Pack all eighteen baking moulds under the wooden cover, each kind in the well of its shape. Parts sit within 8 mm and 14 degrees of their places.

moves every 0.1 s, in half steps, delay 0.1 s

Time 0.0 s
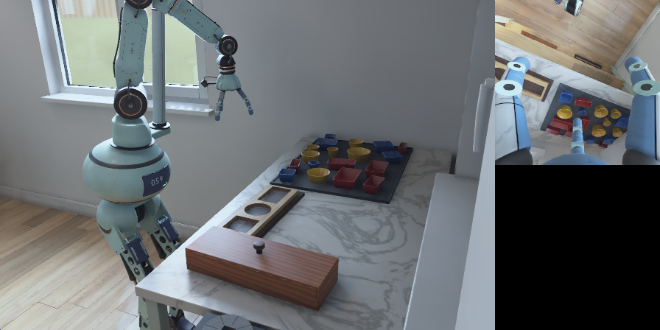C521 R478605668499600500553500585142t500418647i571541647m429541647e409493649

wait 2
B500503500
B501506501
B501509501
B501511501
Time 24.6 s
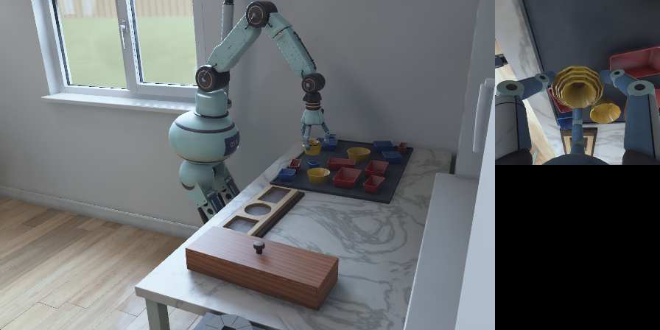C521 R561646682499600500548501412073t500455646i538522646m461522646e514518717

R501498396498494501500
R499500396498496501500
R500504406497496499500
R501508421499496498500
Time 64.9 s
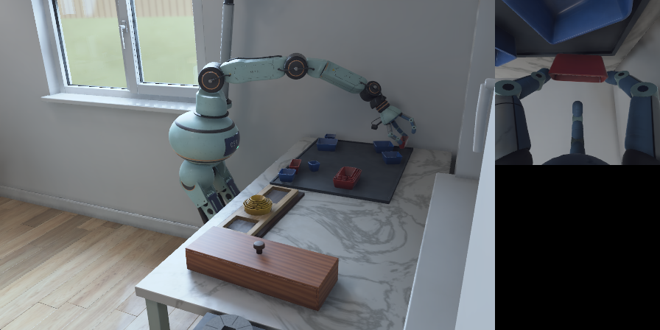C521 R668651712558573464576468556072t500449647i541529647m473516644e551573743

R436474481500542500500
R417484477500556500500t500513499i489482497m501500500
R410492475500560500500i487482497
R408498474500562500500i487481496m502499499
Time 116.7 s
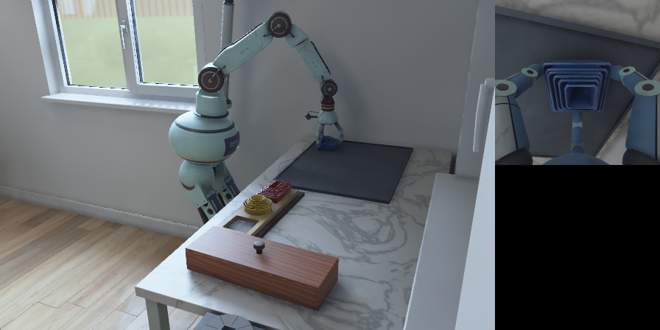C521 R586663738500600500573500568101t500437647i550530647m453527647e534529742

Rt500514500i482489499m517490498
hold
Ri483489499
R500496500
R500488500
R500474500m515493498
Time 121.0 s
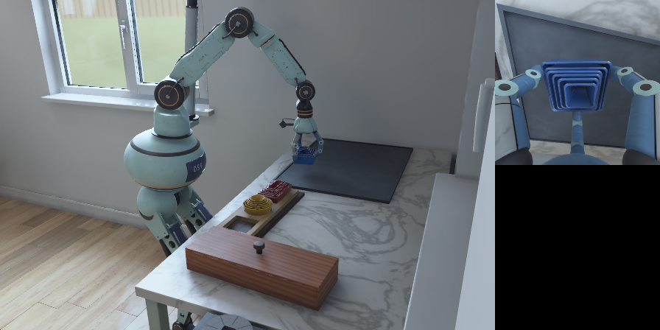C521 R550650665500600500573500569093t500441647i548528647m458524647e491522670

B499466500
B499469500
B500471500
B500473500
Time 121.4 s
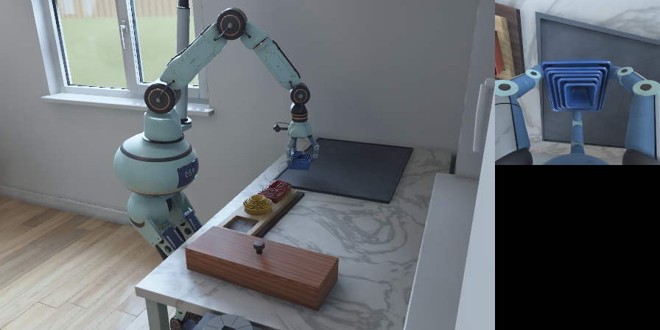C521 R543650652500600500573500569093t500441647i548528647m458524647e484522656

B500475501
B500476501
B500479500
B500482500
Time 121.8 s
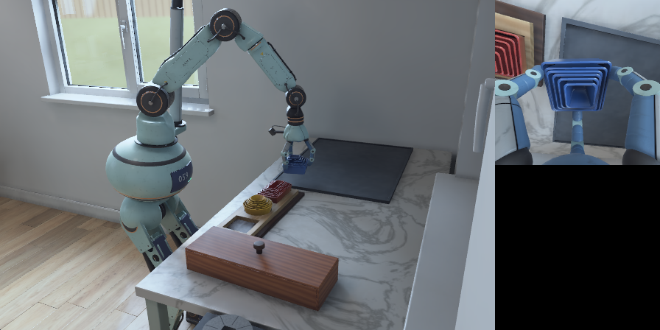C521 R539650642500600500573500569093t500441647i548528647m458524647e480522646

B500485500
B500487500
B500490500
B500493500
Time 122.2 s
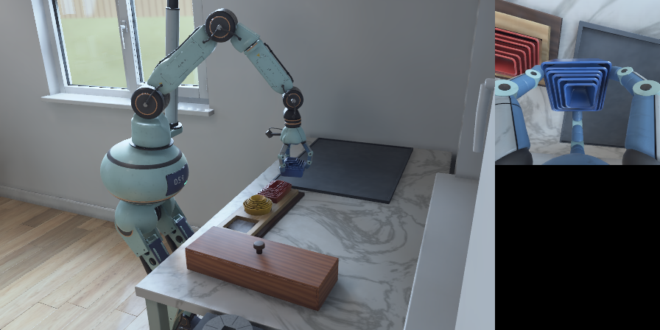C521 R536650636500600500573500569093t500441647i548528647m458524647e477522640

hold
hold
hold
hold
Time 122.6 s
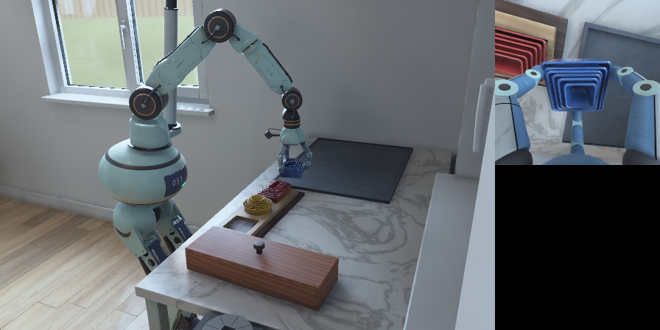C521 R535650634500600500573500569093t500441647i548528647m458524647e476522639

hold
R499486498
R497474497500502500500
R488464483500512500500
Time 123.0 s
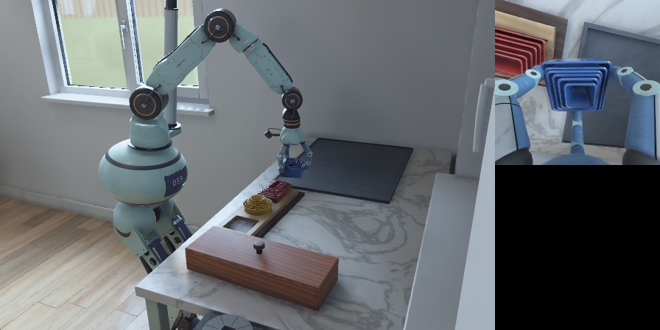C521 R535649634500600500573500569093t500441647i548528647m458524647e475521639

R478462463500524500500
R465468438501540502500
R453478421501550502500
R447488413500556500500
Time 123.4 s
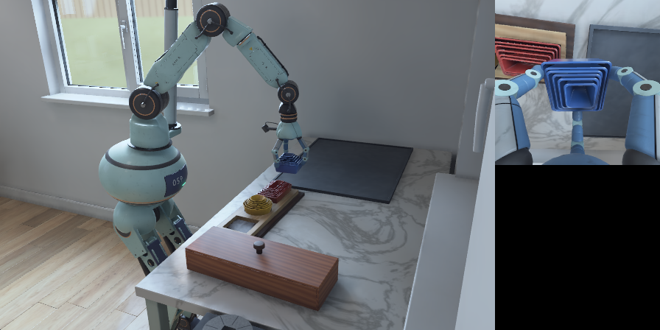C521 R530642627500600500584500555093t500441647i548528647m458524647e470516636

R447494411500558500500
R446498409501560502500
R447498411501558502500
R447496411500558500500
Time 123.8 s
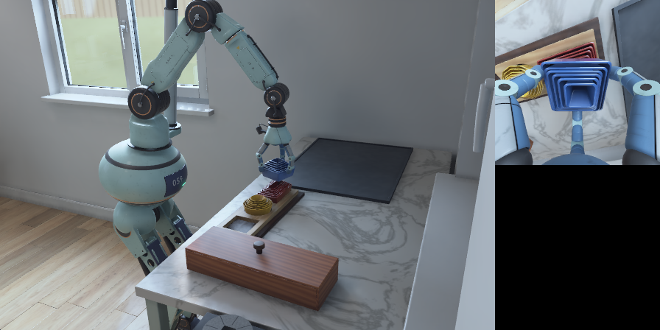C521 R518641608500600501599500514093t500441647i548528647m458524647e463513627

R447496411500558500500i486488499
R447498411501558502500
R447498411501558502500
R447496411498558501500
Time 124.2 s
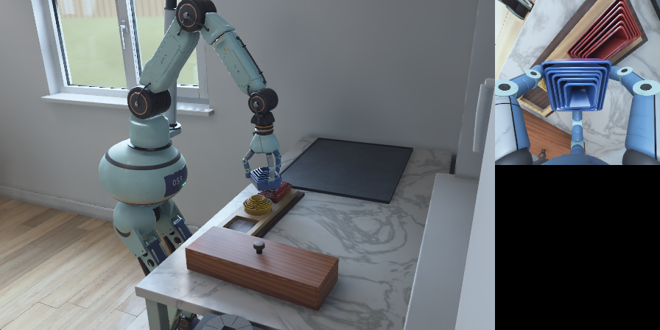C521 R506641588500600502596500470093t500441647i548528647m458524647e458512619

R446496409498558501500
R447500411500558500500
R447506413501556502500
R454518425499550503500
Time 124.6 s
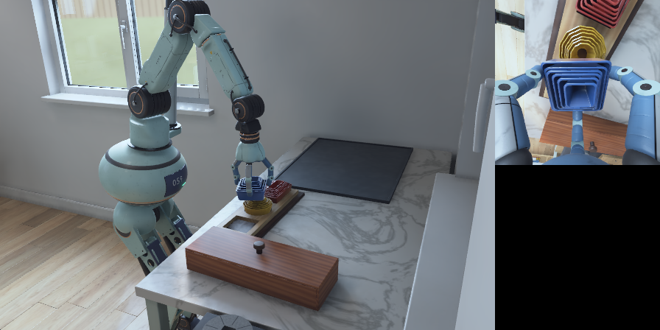C521 R494641569501600502574501432093t500441647i549527647m458524647e453513610

R464530441498540501500
R478542463498524501500
R491548482498510501500
R499542496
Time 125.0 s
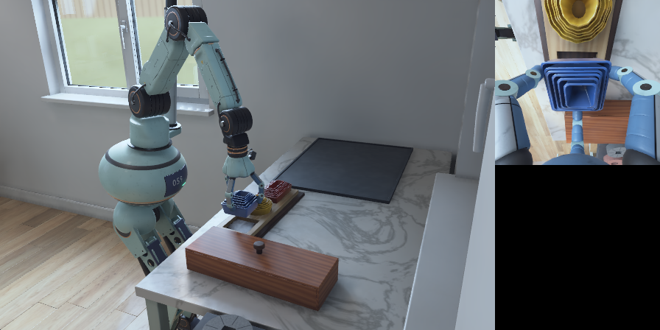C521 R486647556500600502550501414093t500441647i549527647m458524647e452518601

R500528500
hold
R499500503
hold
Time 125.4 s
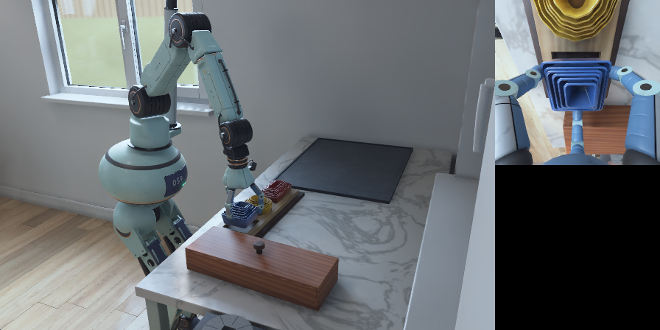C521 R486654555500600501549501413093t500441647i549527647m458524647e454522598

R500498500
R500500500
R499510504500502500500
R500522506497504499500
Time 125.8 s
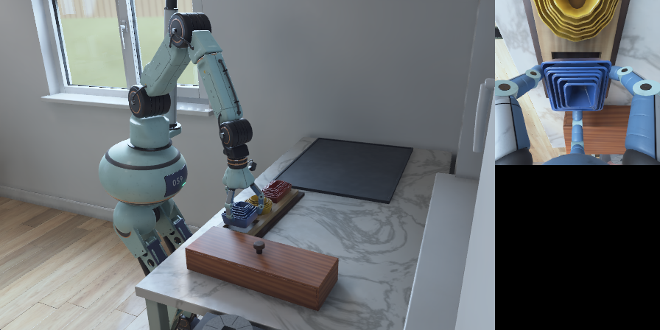C521 R486655556500600501550501413093t500441647i549527647m458524647e454522598

R499526504
R501524502t501512500i484489498m511492498
R500514500
R500504500
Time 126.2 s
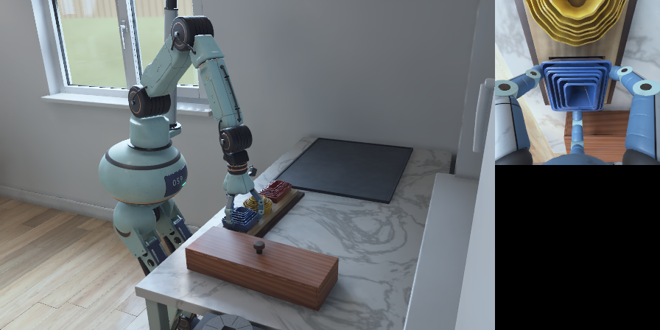C521 R486660556501600500548500412093t500441647i549527647m458524647e456525597

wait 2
Rt500506501i492494500m506496500
R500496500t500499500i499500500m500500501
Rt500498500i502501500m498501500
R500496500t500496500i503502500m497502500
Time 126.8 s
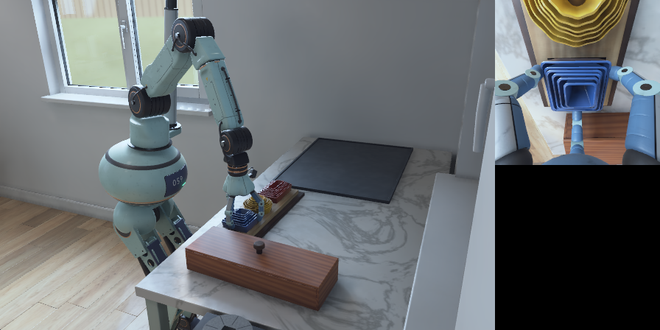C521 R486661556500600500548500412095t500440647i549528647m457524647e457525596

R500490500t500491500i509504500m486508499
R500482500i510505499m486508499
R498468501t500498499i505503499m490506499
R498460501t500502500i501501500m497503500
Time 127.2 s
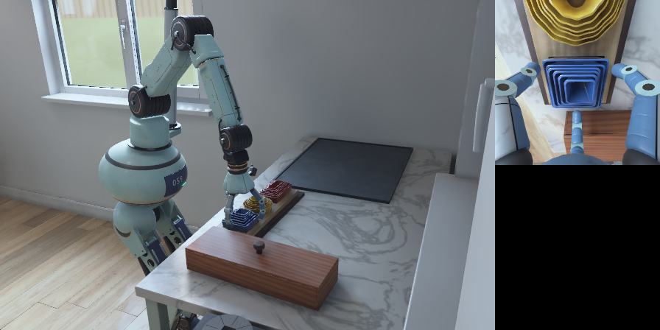C521 R486658556501600500548499412115t500431647i557532647m446530647e456523597

R500464500t500503500
R500476500
R500488500
hold
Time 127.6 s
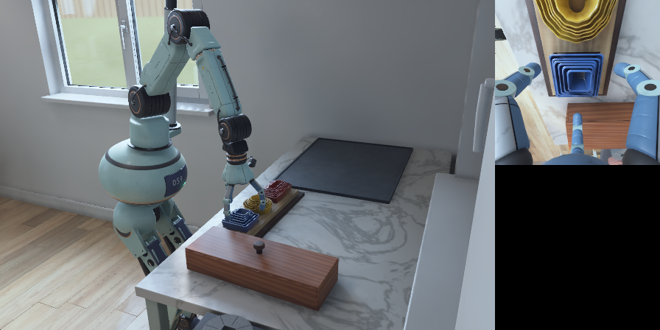C521 R486651556501600500548499412117t500434647i558533647m443533647e453519600

hold
hold
R502492493498502501500t500511500i490494500m510494500
R505482483494506500500
R510476462487512500500t500509500i491495500m509494500
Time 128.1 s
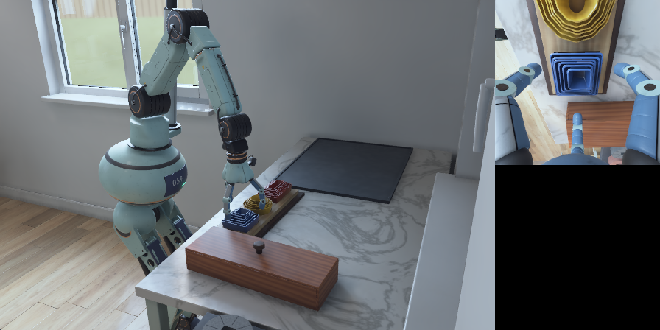C521 R486650556501600499548499412111t500437647i555532647m445532647e453519601

R516474439483516500500t500505500i490494500m510494500
R520476419476522498500t500504500i490494500m510494500
R524478406471526496500t500505500i490494500m510494500
R525480404470528494500t500507500i490494500m510494500
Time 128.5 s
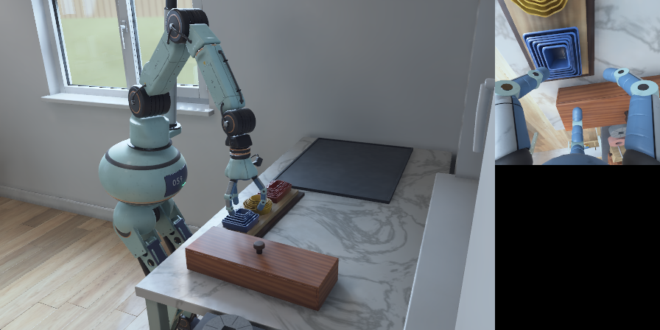C521 R489645543500599487537488408084t500447647i542524647m458524647e453519600

R524480402470528494500t500510500i489494500m510494500
R525480399468528493500t500512500i495497500m505497500
R526484401467526491500t500512500i495497500m504498500
R523488411471522489500t500502500i496498499m504498499
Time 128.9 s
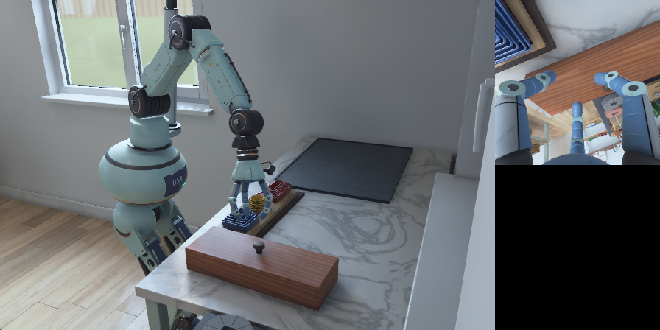C521 R494641521499594466516467407060t500458647i531518647m469518647e455524596

R519494423475520490500t500505498i490494497m510494497
R513504448482514492500t500504499i496498499m504498499
R509512471488506496500t500509498i493496498m507496498
Rt500500501i502501501m498501501
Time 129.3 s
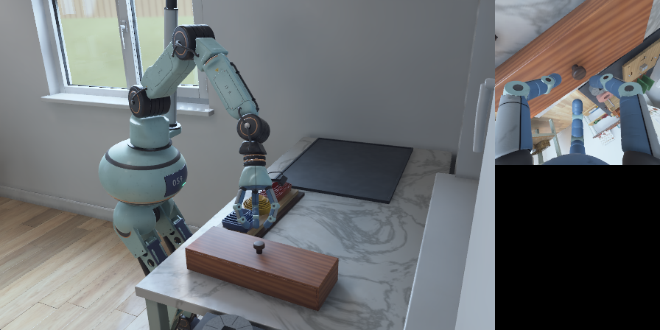C521 R497639505499587451501451413044t500466646i524514645m476514645e458530591

R501504497497500499500t500499501i505503501m495503501
R500500500
hold
R500500500
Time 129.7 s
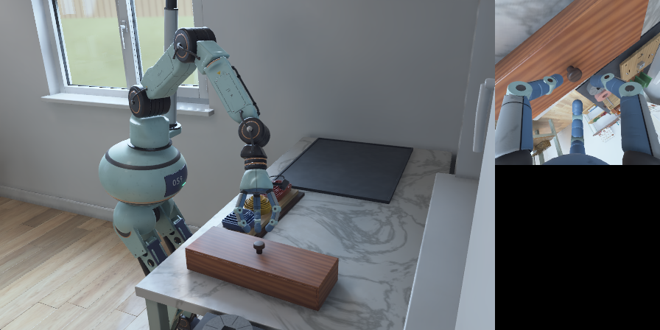C521 R498641503499585448499448415048t500467646i527516646m473516646e458532591

R501508497
R502518495
R502530487499502503500
R502538482
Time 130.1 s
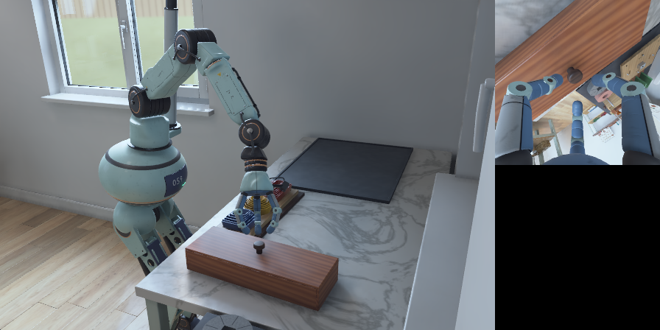C521 R498642502499585448499448415050t500467646i528516646m472516646e459533590

R501532485500500500500
R500520487
hold
R501502497
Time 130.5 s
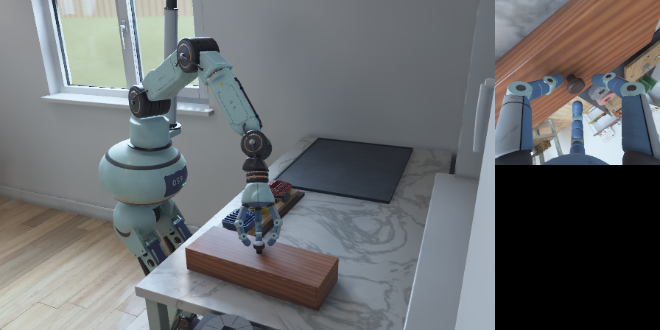C521 R498649499498585448499448415050t500467646i528516646m472516646e460539587

hold
R500500500
Rt500504500i497498500m503498500
R500502500
R500504500t500505500i497498500m503498500
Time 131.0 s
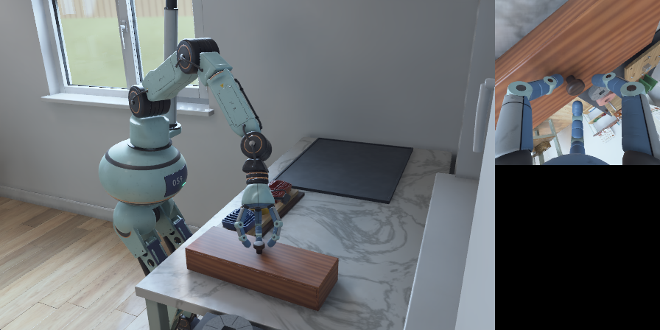C521 R498649499498585448499448415048t500468646i528516646m472516646e460539587

R500504500t500504500i497498500m503498500
R500504500t500504500i497498500m503498500
R500504500t500504500i497498500m503498500
R500504500t500504500i497498500m503498500
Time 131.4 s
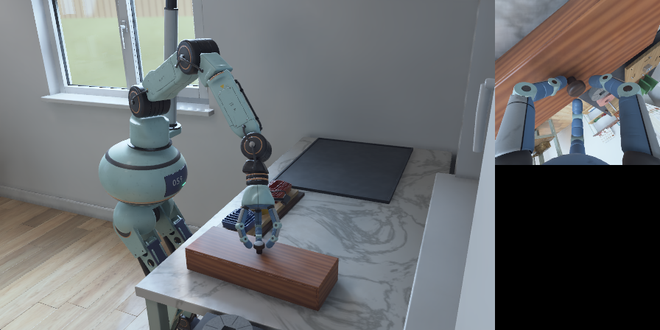C521 R498650499498585448499448415038t500474646i524514646m476514646e460540586

R500504500t500504500i497498500m503498500
Rt500504500i497498500m503498500
Rt500504500i497498500m503498500
Rt500504500i496498500m504498500
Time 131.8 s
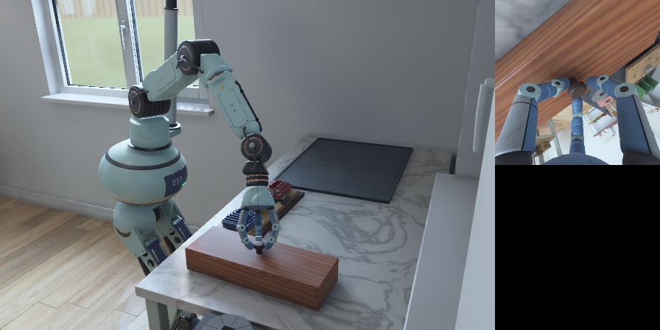C521 R498651499498585448499448415029t500479646i521511646m479511646e461540586

Rt500499500
Rt500504498i496498498m504498498
R500492500t500512494i486492492m514492492
R500482500t500520490i478487486m522487486
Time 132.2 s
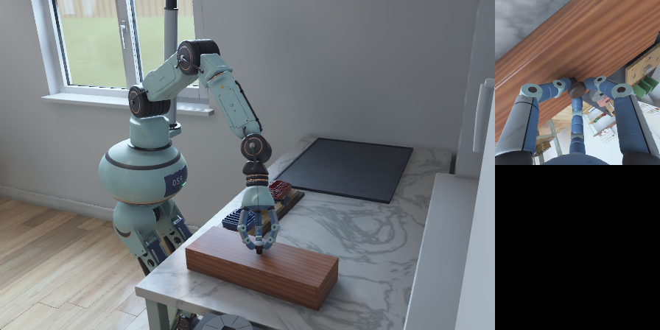C521 R498651499498585448499448415024t500481646i518510646m482510646e460540586

R500460500t500521489i477487485m524487485
R500442500m523487486
R499430503
R499430504
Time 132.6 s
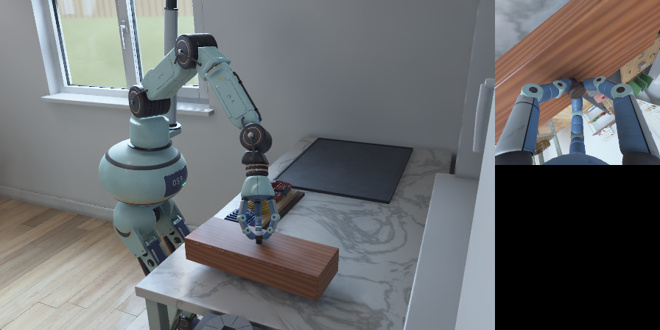C521 R498642499498585448499448415021t500482646i517509645m484509645e459536588

R500442506500504500500m522487486
R500456513500508500500
R501466527500514500500
R502472542500520500500
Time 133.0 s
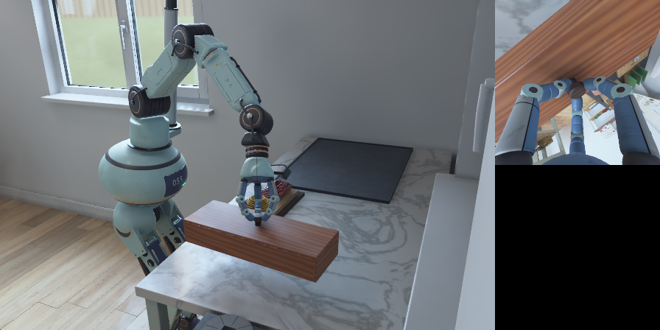C521 R498630501496585448496448415021t500482646i516509645m483509645e457529592

R503480556500528500500
R504484564500534500500
R505494566500536500500
R505496568500536500500
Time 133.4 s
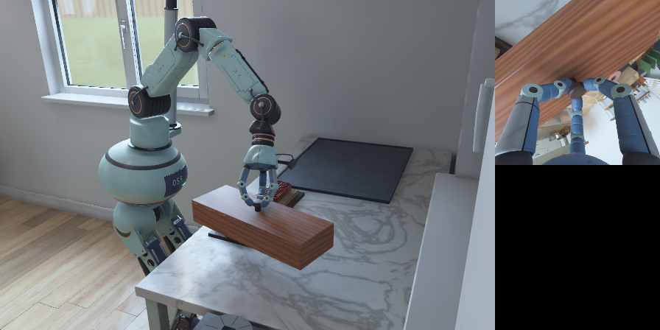C521 R499627513485585450478448418021t500482646i516509645m483509645e459525598

R504498571500536500500
R504498569500536500500
R505500568500538500500
R505500568500538500500
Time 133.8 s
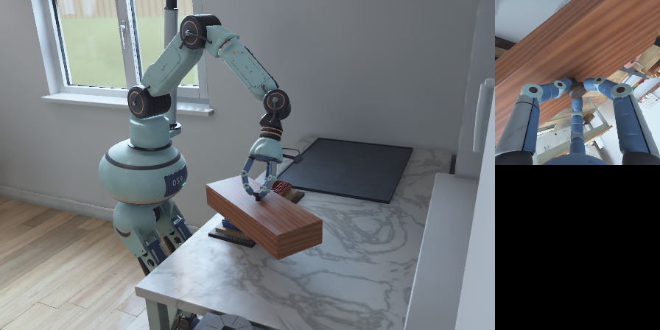C521 R500626528472585455456447427021t500482646i516509645m483509645e462524604

R505498568500536500500
R504498569500536500500
R504500569500538500500
R504500569502538499500
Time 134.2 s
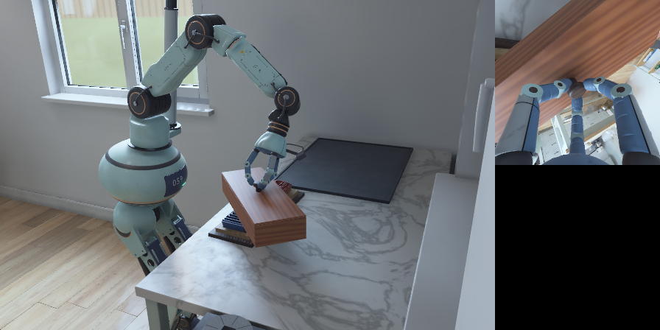C521 R500626543461585464438447442021t500482646i516509645m483509645e466524609

R505498568502536499500
R504498569500536500500
R504500569500538500500
R504500569502538499500
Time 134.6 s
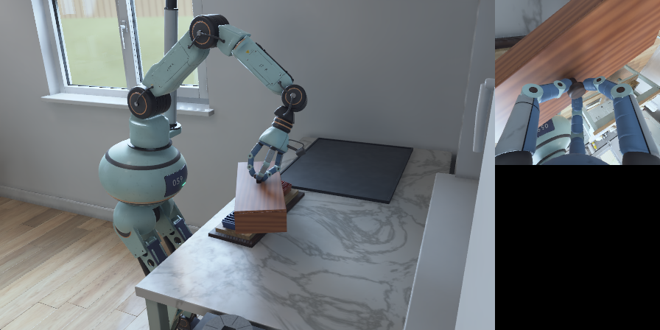C521 R501626558453585475425447462021t500482646i516509645m483509645e469524612

R503500567502536499500
R503500567500536500500
R502502565500534500500
R502504559502532499500
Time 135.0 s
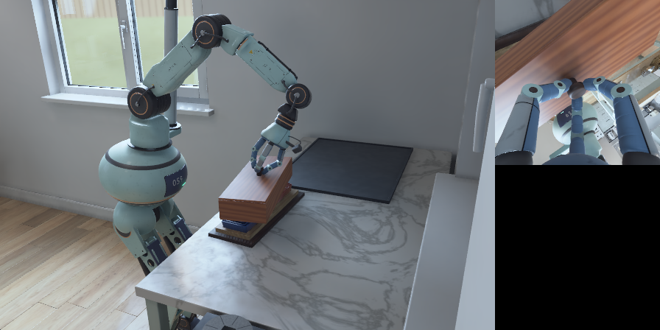C521 R502626574448585489417447484021t500482646i516509645m483509645e470524615

R503506550502528499500i479487487m522486486
R502510540500522500500
R501510525500514500500
R500510513500508500500
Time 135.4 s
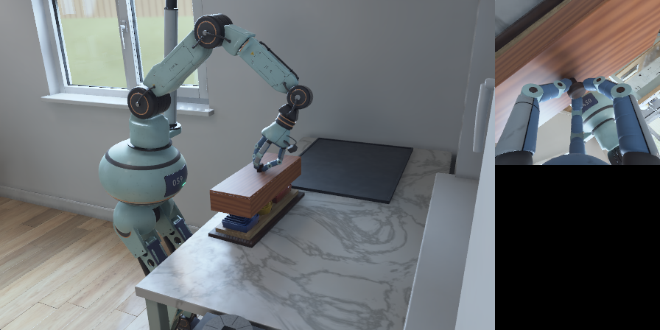C521 R503628584447585498415447500021t500482646i516508645m483508645e471524617

R500506506
R501502502502502499500
hold
hold
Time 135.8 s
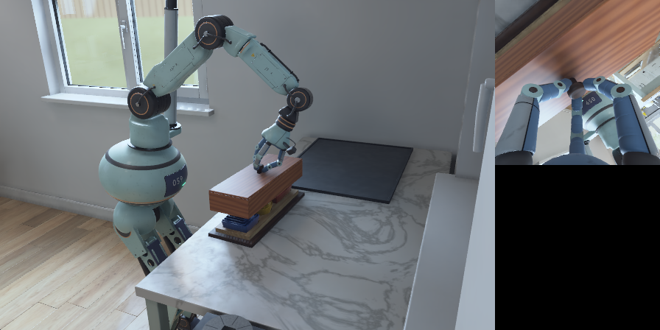C521 R503630585447585500415447502021t500482646i516508645m483508645e472525617

R500500500499498498500
R497504499497498497500
R494510500496498495500
R490516502497498492500
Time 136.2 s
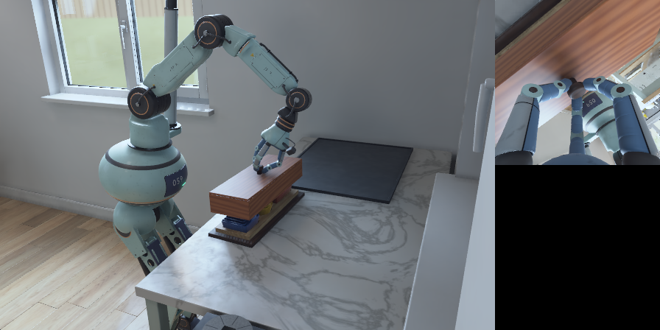C521 R502631585449586499414449502021t500482646i516508645m483508645e472525617

R490522502497498491500
R490524502496500489500
R488522502498500488500
R488520502498500490500
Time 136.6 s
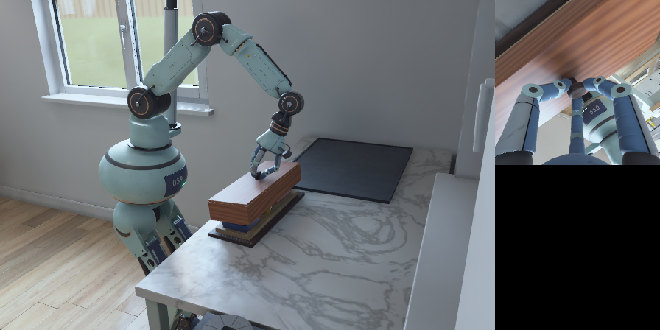C521 R500636585455589496411455502021t500482646i516508645m483508645e470523618

R492514503497500492500
R496508501
R498502501499500498500
hold
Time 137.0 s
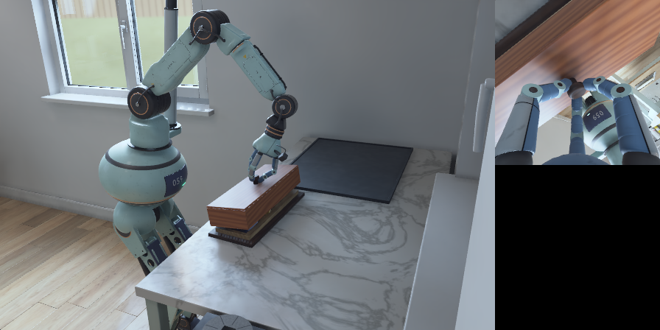C521 R499640586459591495409459503021t500482646i516508645m483508645e469521618

hold
R499502496497498499500
R496506495
R497508499t500521488m521486486
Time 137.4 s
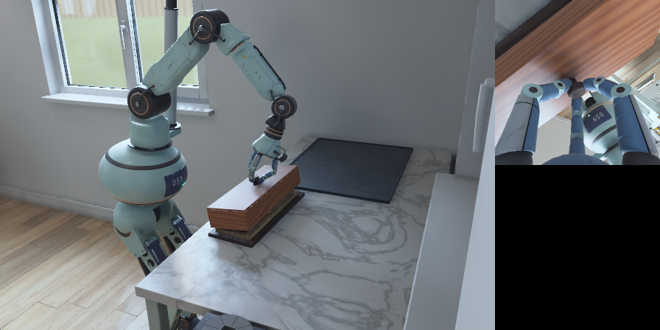C521 R498640585460591494409460502021t500482646i516508645m483508645e468521618

R502510499
R505508502
R508504504
R508504504499500498500
